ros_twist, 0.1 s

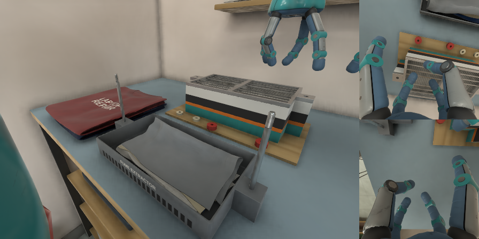R 463 16 209, 0 0 -100, 80 -61 0, 20, tips 0 -20 123, 75 0 122, 0 14 124, -32 0 123. L 530 185 207, 0 -1 -100, -89 45 0, 19, tips 0 19 123, 75 0 122, 0 -13 123, -36 0 123. Base. Head 47 27. Camera 140 67 251, 61 65 -45, 73 -68 0

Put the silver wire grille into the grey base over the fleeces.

right_twist: {linear: {x: -0.008, y: -0.014, z: 0.002}, angular: {x: 0.00, y: 0.00, z: 0.00}}
right_gripper: {position: 0.021}
right_thumb: {thumb_x: 0.000, thumb_y: 0.000, thumb_z: 0.000}
right_index: {index_x: 0.000, index_y: 0.000, index_z: 0.000}
right_middle: {middle_x: 0.000, middle_y: 0.000, middle_z: 0.000}
right_ring: {ring_x: 0.000, ring_y: 0.000, ring_z: 0.000}
left_twist: {linear: {x: 0.016, y: 0.018, z: -0.003}, angular: {x: 0.00, y: 0.00, z: 0.35}}
left_gripper: {position: 0.028}
left_thumb: {thumb_x: 0.000, thumb_y: 0.009, thumb_z: 0.000}
left_index: {index_x: 0.084, index_y: 0.000, index_z: -0.050}
left_middle: {middle_x: 0.000, middle_y: -0.040, middle_z: 0.000}
left_ring: {ring_x: -0.285, ring_y: 0.000, ring_z: -0.065}
cmd_vel: {linear: {x: 0.000, y: 0.000}, angular: {z: 0.00}}
head: {pan: 0.00, tilt: 0.00}
